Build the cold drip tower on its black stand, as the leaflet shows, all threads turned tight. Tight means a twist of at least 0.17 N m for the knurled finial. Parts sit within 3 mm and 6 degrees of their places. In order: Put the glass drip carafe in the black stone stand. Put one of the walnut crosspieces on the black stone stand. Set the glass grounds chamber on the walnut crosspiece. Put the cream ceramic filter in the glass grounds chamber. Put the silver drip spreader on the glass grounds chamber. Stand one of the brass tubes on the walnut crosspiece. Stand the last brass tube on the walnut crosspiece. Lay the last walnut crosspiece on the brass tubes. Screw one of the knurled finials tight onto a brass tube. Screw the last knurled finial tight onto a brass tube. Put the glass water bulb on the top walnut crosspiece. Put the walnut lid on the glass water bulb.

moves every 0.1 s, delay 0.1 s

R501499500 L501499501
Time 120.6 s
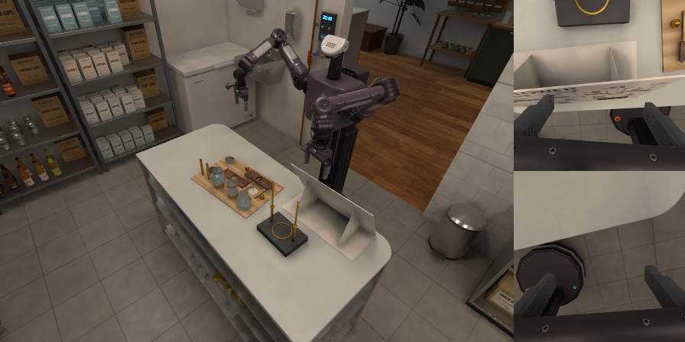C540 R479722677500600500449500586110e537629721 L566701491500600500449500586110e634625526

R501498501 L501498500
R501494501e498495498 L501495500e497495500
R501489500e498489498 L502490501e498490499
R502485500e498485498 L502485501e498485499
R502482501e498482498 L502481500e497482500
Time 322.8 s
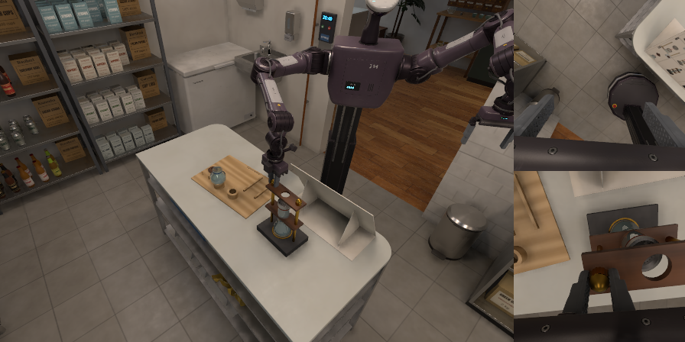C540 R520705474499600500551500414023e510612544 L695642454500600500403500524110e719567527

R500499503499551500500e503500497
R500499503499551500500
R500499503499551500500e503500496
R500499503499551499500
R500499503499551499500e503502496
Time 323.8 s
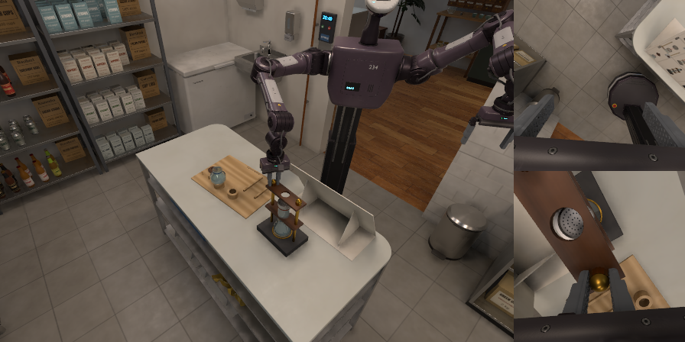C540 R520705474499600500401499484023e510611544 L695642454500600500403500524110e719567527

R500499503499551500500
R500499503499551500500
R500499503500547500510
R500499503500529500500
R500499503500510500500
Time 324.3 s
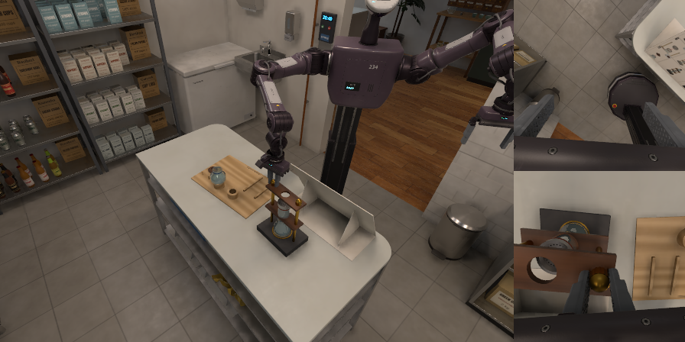C540 R520705474499600500427499568023e510614545 L695642454500600500403500524110e719567527

hold
R500499501500497500500e505497494
R500500500500478500500e505493494
R501500500500458500500e506486494
R501500502500451500500
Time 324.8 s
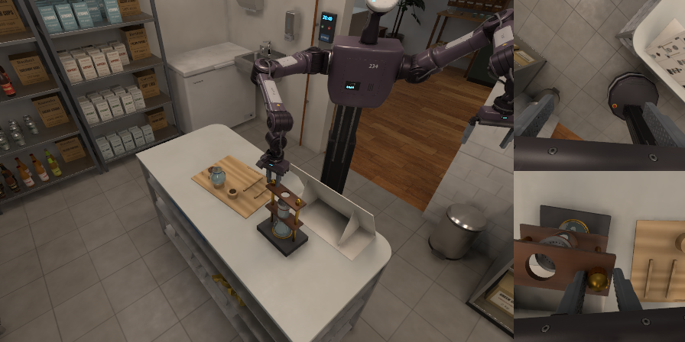C540 R520705474499600500415499553033e510613544 L695642454500600500403500524110e719567527

R500498502500450500500
R500499502501449500500
R500499501500449500500
R500499501500449500500
R500499502500449501500
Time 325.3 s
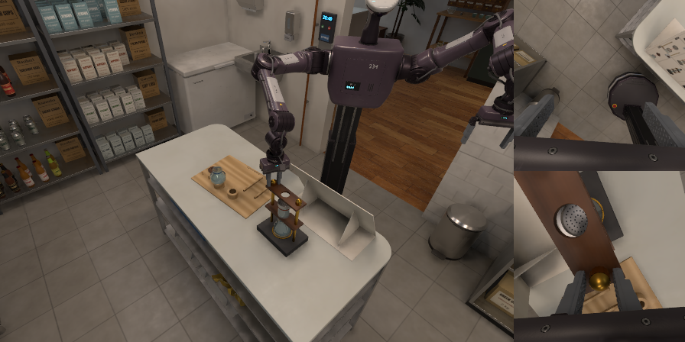C540 R520705474500600500409500459033e511608544 L695642454500600500403500524110e719567527

R500500502500450501500
R500499501501450500500e504498496
R500499501501449500500e503502496
R500500502500449500500
R500500502500449500500e501503498
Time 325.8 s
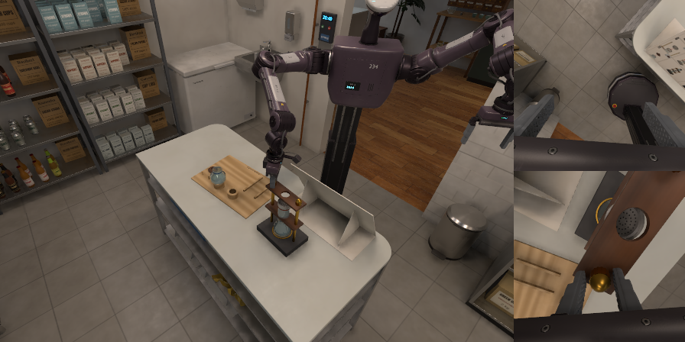C540 R520705474500600500483500401033e512605543 L695642454500600500403500524110e719567527

R500499502500449501500
R500500502500450501500e502503497
R501499501500450500500
R500499502501449500500e502503497
R500498501500449500500
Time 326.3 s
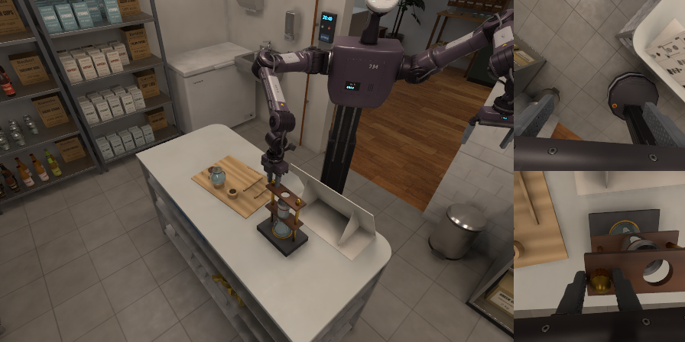C540 R520705474500600500565500424033e512605543 L695642454500600500403500524110e719567527

R499500502500450500500e502502497
R500499501500449500500
R500500502501449501500e504501495
R501499501500449501500e502503497
R500499502500449500500
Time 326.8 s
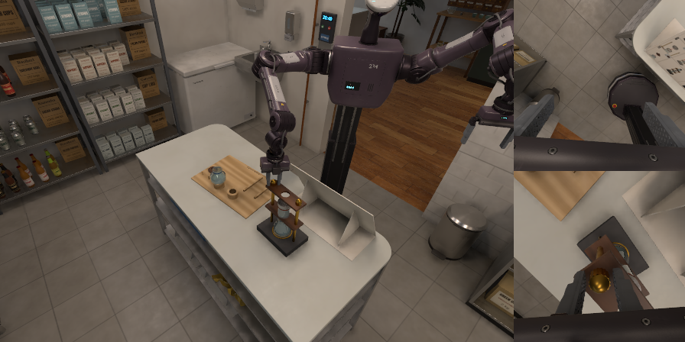C540 R520705474499600500597501522033e512605543 L695642454500600500403500524110e719567527

R500499502501449500500e503502496
R500499501501449500500
R500500502500450500500e502505496
R500499501500450500500
R500500502501453500500
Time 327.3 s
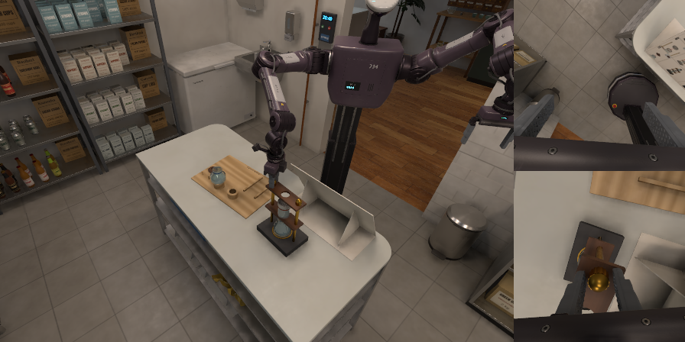C540 R520705474499600500536500593033e512606543 L695642454500600500403500524110e719567527

R500499501500471500500
R500499502500490500500
hold
R500499501500500500479
hold
hold
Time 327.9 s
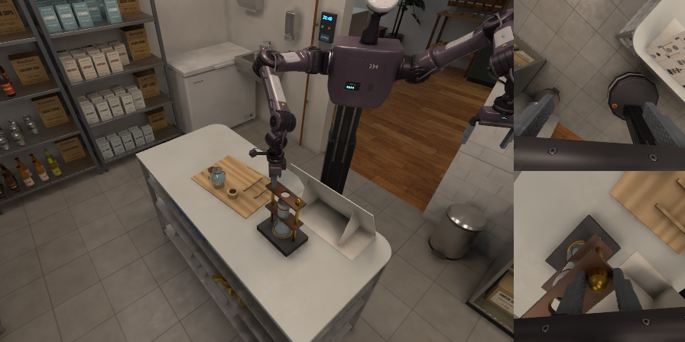C540 R520705474499600500500500600033e513604543 L695642454500600500403500524110e719567527

hold
hold
hold
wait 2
R500499503500522500500
R501499503499544500500
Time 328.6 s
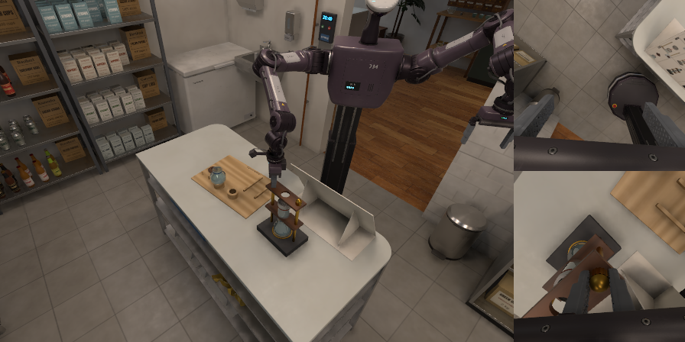C540 R520705474499600500500500600023e513604543 L695642454500600500403500524110e719567527

R501499503499550500500
R500499503499551500500
R500499503499552500500
R500499503499551500500
R500499502499551500500
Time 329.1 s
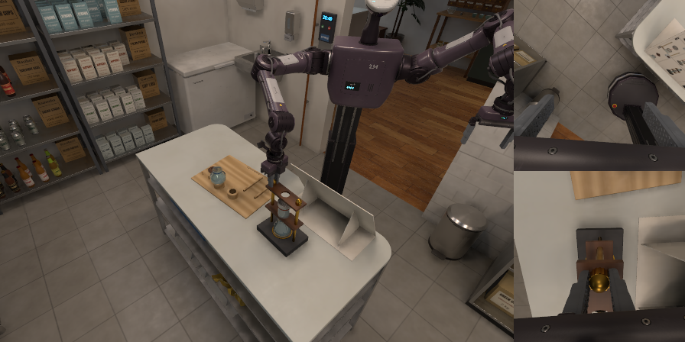C540 R520705474499600500579500561023e511609544 L695642454500600500403500524110e719567527

R500499502499551500500e501505498
R500499502499551500500e502502497
R500499502499551500500e503501496
R500499502499551500500e503498497
R500499503499551500500
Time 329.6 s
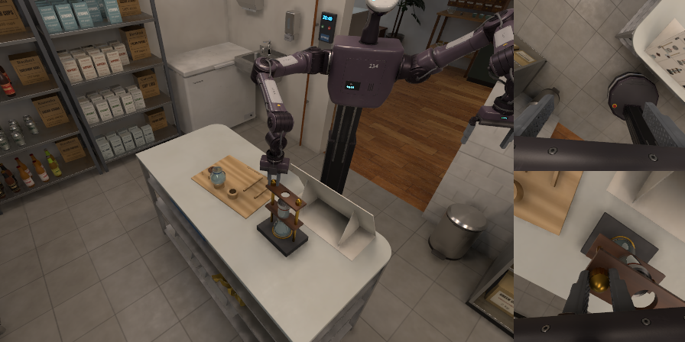C540 R520705474500600500598500478023e510612544 L695642454500600500403500524110e719566527

R500499503500551500500e502502497
R500499503500551500500
R500499503500550500500e504500495
R500499503499550500500
R500499503499551500500e503502496
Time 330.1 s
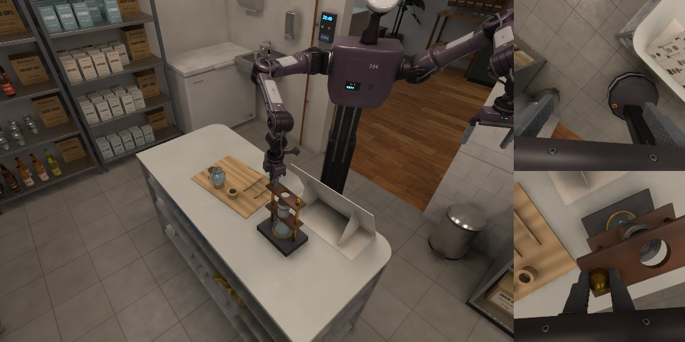C540 R520705474499600500527500404023e510612544 L695642454500600500403500524110e719567527

R500499503499551500500e503500496
R500499503499551500500e503498497
R500499503499550500500
R500499503499550500500e502503497
R500499503499551500500e503499496
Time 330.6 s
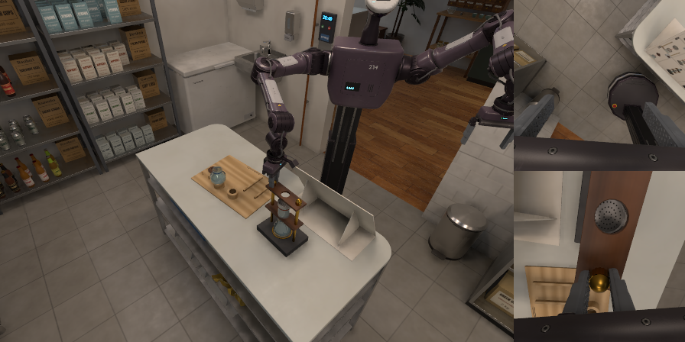C540 R520705474499600500435499424023e510612544 L695643454500600500403500524110e719567527

R500499503499551500500e504500495
R500499503499551500500e503502496
R500499503499551500500
R500499503499548500500e503499497
R500500501499530500500
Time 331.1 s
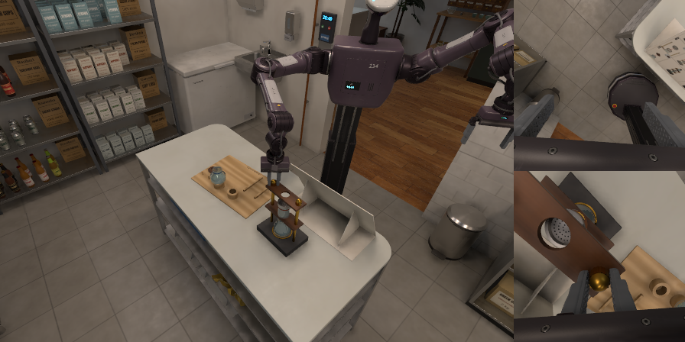C540 R520705474499600500400499500025e510613544 L695642454500600500403500524110e719566527

R499499500
hold
hold
R500500501500500500500
hold
hold
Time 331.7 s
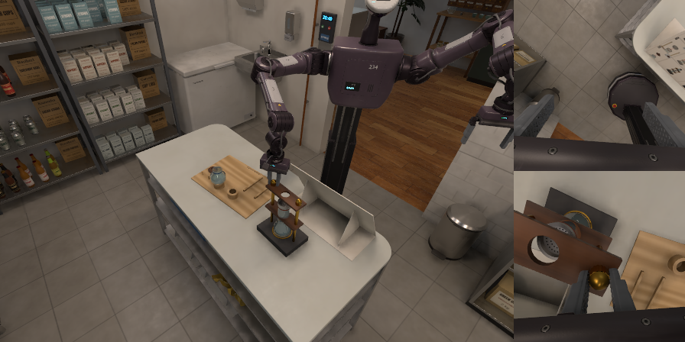C540 R520705475500600500407500536024e510612544 L695642454500600500403500524110e718567527

hold
R500499501
hold
hold
hold
R500499501500500500513
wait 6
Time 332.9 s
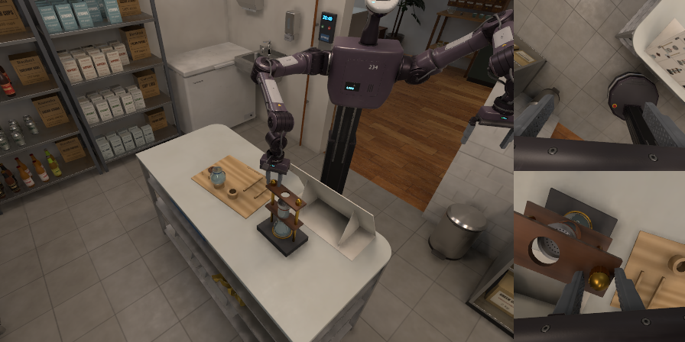C540 R520705474500600500407500536037e510612544 L695642454500600500403500524110e718567527

hold
R499493502
R499486501
R499477501
R499469503e503480501
R495468507e502476504
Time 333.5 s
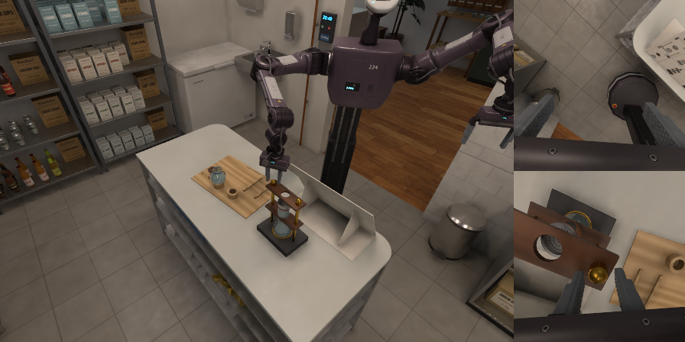C540 R520701474500600500407500536037e510609545 L695642454500600500403500524110e718567527

R489473512500499501533e500477508
R481481518500497500500
R474487523500494500500
R468497529500490500500
R465506531500487500500
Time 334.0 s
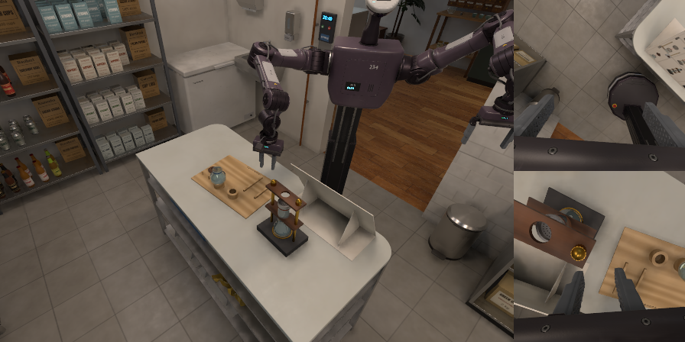C540 R512686481499600500405499531037e506599554 L696642454500600500403500524110e718567527

R467517529501486500500
R472526525501486500500e492508515
R475533523500485500500
R476536523500485501500e492519513
R476536526500485501500e492522514
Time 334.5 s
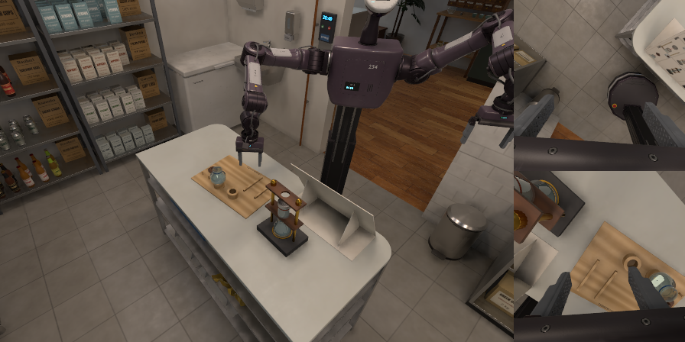C540 R494698496500600500400500505070e499604566 L695642454500600500403500524110e718567527

R474533529500485500500e493521515
R472528531499485500500e494521517
R471526533499485500500e495517519
R470523534500485500500e495514518
R470521534500485501500
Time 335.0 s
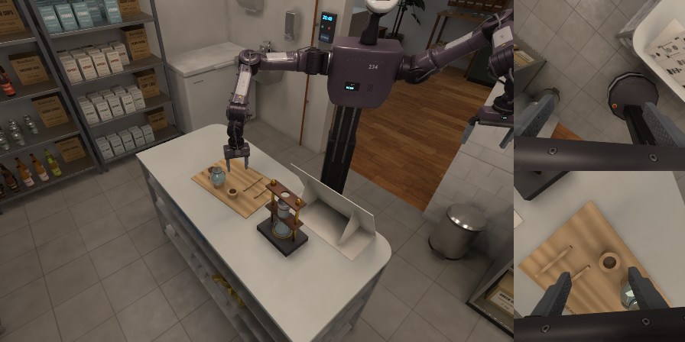C540 R481714510500600500402500478070e495615578 L695642454500600500403500524110e718567527

R470520534500485501500
R470519535500485500500
R470519536500485500500
R471519535500485500500e501510506
R474519532500487500500e501511503
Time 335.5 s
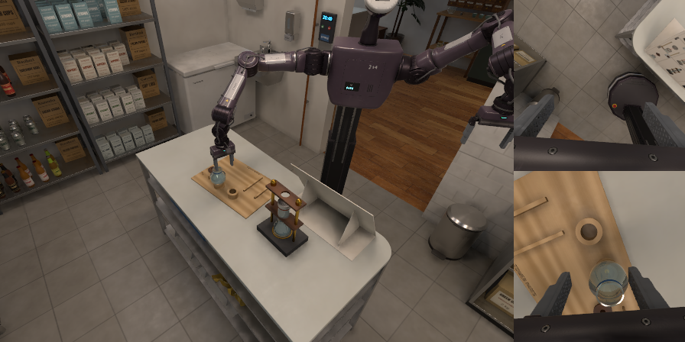C540 R461728530500600500414500449070e494620586 L695642454500600500403500524110e718567527

R478518528500491501500
R486514516499495501500
R495510507
R500505503
hold
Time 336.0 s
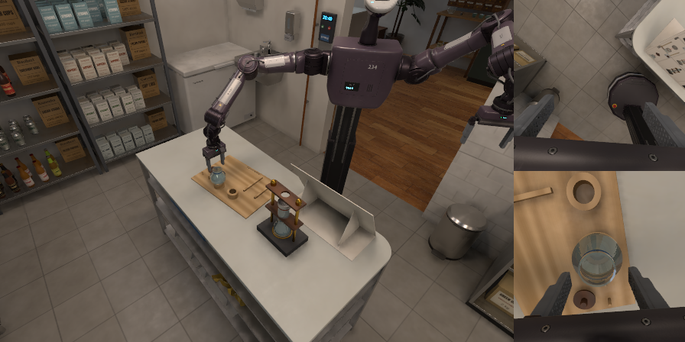C540 R451737542500600499423500436070e494624587 L695642454500600500403500524110e718567527

hold
hold
hold
hold
R502499499
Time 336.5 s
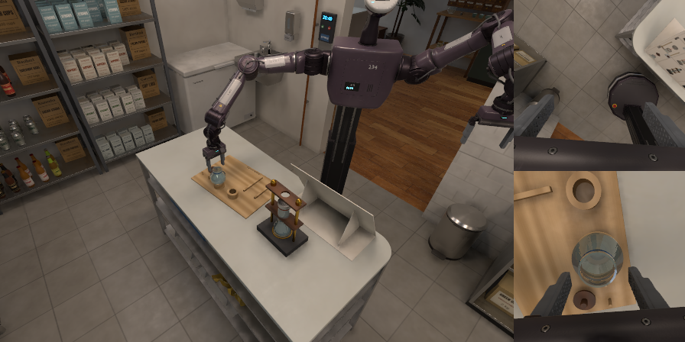C540 R451738542500600499423499436070e494624587 L695642454500600500403500524110e718567527

hold
R502498500
hold
hold
hold
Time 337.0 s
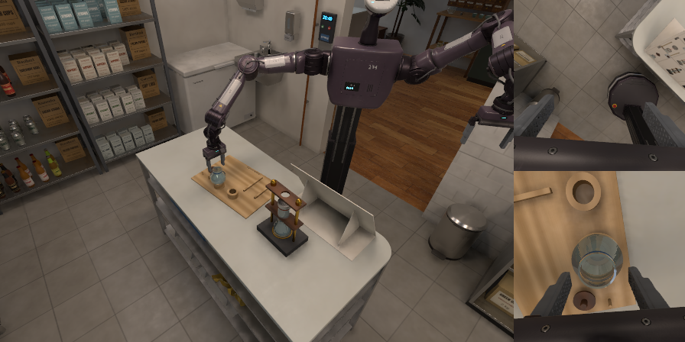C540 R451738542500600499423499436070e494624587 L695642454500600500403500524110e718567527

R502502501501500500500
R503506502
R503510502
R502512501
R501511501
